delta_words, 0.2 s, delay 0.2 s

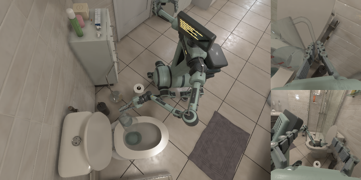R 206 479 759, -2 7 -100, -100 4 2, 116. L -76 918 242, -88 12 -46, -44 -58 69, 9. Camera 1518, 3 91 41, 100 -3 0

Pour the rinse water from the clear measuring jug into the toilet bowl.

R right 0 L up 1 away 1 tipnear 1 close 9
